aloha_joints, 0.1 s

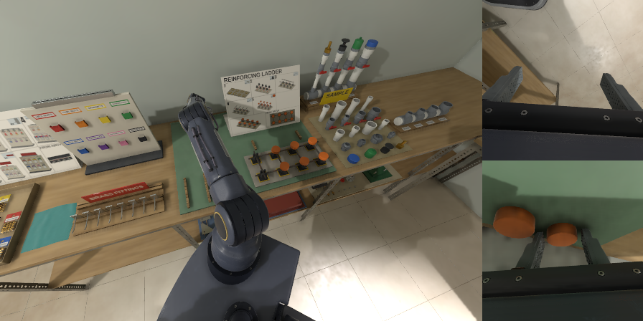R joints 35 68 -34 37 53 43 -63, 614 -658 25, 55 -9 -83, 17 99 0, 51. L joints 14 -5 -4 113 -21 67 -11, 316 363 263, 0 0 -100, 0 100 0, 110. Torso joints 521. Base. Head -66 54. Camera 2 -67 745, 24 -53 -81, -91 -41 0
[0.251, -0.083, -0.070, 1.975, -0.368, 1.162, -0.188, 1.00, 0.619, 1.192, -0.601, 0.645, 0.931, 0.748, -1.098, 0.47, 0.521, 0.000, 0.000, 0.000, -1.148, 0.950]

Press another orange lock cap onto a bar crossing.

[0.251, -0.083, -0.070, 1.975, -0.368, 1.162, -0.188, 1.00, 0.620, 1.192, -0.601, 0.645, 0.931, 0.749, -1.098, 0.10, 0.521, 0.000, 0.000, 0.000, -1.147, 0.950]
